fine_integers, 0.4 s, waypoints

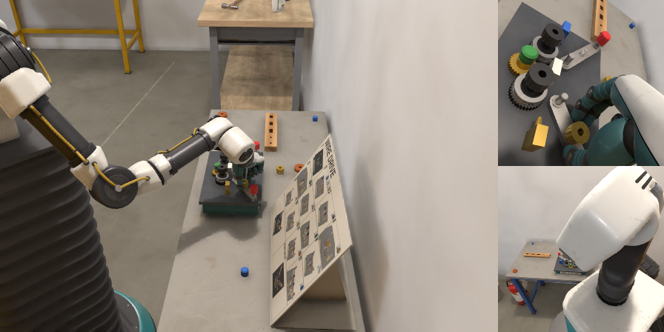R 508 -348 885, 0 2 -100, 85 53 1, 28, tips 15 25 124, 24 69 125, 6 68 125, -10 40 65, -21 39 58. Base. Camera -205 -1175 1696, 55 62 -57, 75 -67 0
50762,-34795,88509,-15253,-27370,-332,2849,1503,2526,12419,2427,6904,12547,598,6844,12527,-963,4004,6487,-2092,3868,5801,0,0,0

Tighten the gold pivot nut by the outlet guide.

50947,-34737,88677,-4882,-30783,-477,2868,1520,2586,12425,2426,6911,12546,596,6773,12523,-960,3989,6633,-2091,3841,5848,-9,-1,-1
